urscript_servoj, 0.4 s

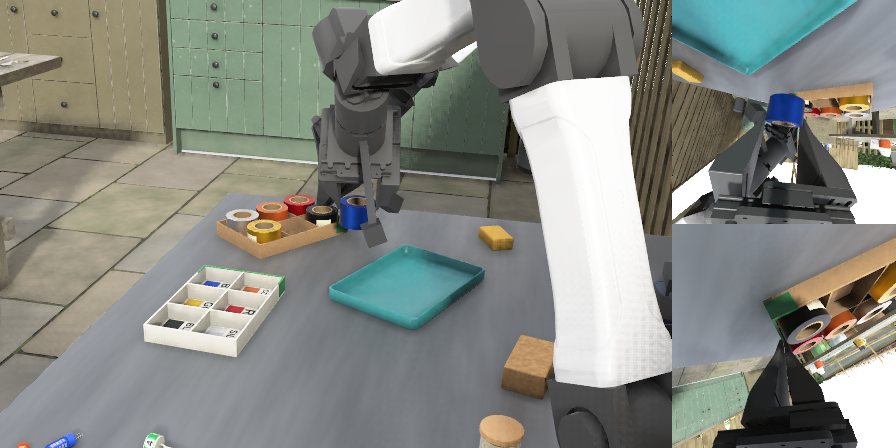R joints 8 6 129 6 101 41, 452 -252 26, 64 -11 -76, 50 81 30, 3. L joints 49 26 89 21 71 -18, 366 -119 86, 18 -70 -69, 97 25 -1, 44. Camera 142 748 414, 26 -89 -37, -96 -29 3
servoj([0.1315, 0.1045, 2.2436, 0.1081, 1.7618, 0.7141]) # right
rq_move(245) # right
servoj([0.8575, 0.4596, 1.5583, 0.3720, 1.2395, -0.3225]) # left
rq_move(105) # left

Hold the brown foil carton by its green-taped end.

rq_move(250) # right
servoj([0.7926, 0.7992, 1.0047, 0.6121, 1.1408, -0.4375]) # left
rq_move(118) # left
